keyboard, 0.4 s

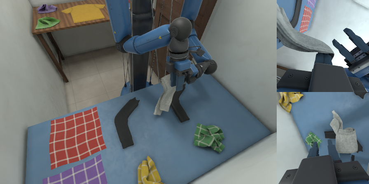R 175 442 375, 13 94 -30, -36 33 87, 29. L 163 473 434, -92 5 -38, 3 -98 -20, 5. Base. Camera 1444, 2 79 61, 100 -2 0

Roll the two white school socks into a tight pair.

R> a11 r8 s14 i7 e4 l10 z2 L> d2 r6 k5 e2 l4 x5
